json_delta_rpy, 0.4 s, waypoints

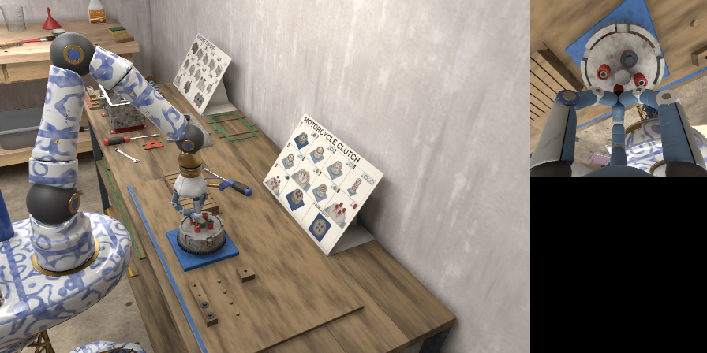R 397 -38 118, 0 -1 -100, -93 -37 0, 4, tips 0 -11 132, 10 5 133, -8 4 133. Base. Camera -36 -923 919, 51 66 -56, 82 -57 7

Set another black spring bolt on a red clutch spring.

{"arm": {"position": {"x": -0.2, "y": 1.8, "z": 1.4}, "rotation": {"roll": 0.1, "pitch": 0.0, "yaw": -52.4}, "thumb": {"thumb_x": 0.0, "thumb_y": 15.2, "thumb_z": -13.0}, "index": {"index_x": -20.0, "index_y": -12.4, "index_z": -19.5}, "middle": {"middle_x": 19.0, "middle_y": -11.0, "middle_z": -18.0}}, "base": {"forward": -0.1, "left": 0.0, "turn_left": 0.0}}
